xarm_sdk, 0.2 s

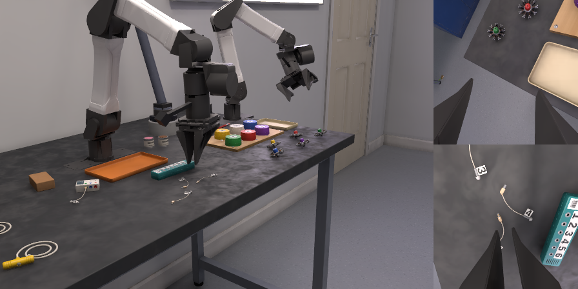R 389 -285 857, 2 2 -100, -96 -27 -3, 16. L 306 353 914, 60 -39 -70, -80 -26 -54, 75. Camera 1032 -981 1165, -61 74 -28, 78 63 -2
right.set_servo_cartesian([388.5, -285.0, 857.5, -178.5, 0.9, -74.3])
right.set_gripper_position(180)
left.set_servo_cartesian([306.0, 352.9, 914.0, -142.0, -27.8, -91.7])
left.set_gripper_position(850)

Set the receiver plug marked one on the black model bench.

right.set_servo_cartesian([386.8, -283.2, 851.2, -178.8, 0.8, -73.1])
